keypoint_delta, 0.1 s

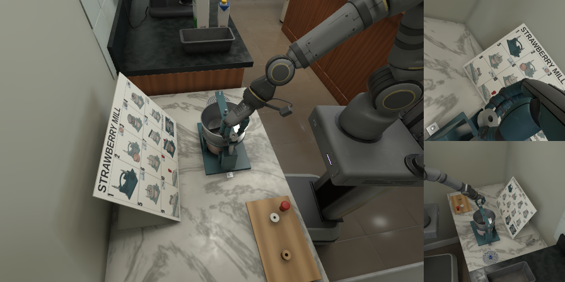R 77 472 373, 1 100 1, -92 1 -39, 19, tips 12 24 104, 21 56 105, 5 55 105. Base. Camera 666, 2 80 60, 100 -3 0

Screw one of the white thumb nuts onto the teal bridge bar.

R501500501486501484510500509t503517495i498492498m500493497 B500500500
